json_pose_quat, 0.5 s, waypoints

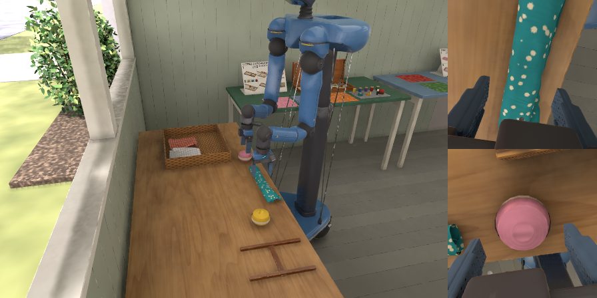R 361 72 85, 4 0 -100, 0 -100 0, 94. L 353 335 70, 0 0 -100, -100 0 0, 75. Base. Camera 820 1585 929, -19 -86 -48, -98 22 -2
{"right": {"position": [0.361, 0.072, 0.085], "rotation": [0.000, -1.000, -0.001, -0.019], "gripper": 0.094}, "left": {"position": [0.353, 0.335, 0.070], "rotation": [0.003, -0.706, 0.709, -0.001], "gripper": 0.075}, "base": [0.000, 0.000, 0.000]}

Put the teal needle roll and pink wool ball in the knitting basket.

{"right": {"position": [0.363, 0.070, 0.049], "rotation": [0.001, -1.000, 0.003, -0.001]}, "left": {"position": [0.348, 0.333, 0.042], "rotation": [-0.002, -0.706, 0.709, 0.001], "gripper": 0.072}}
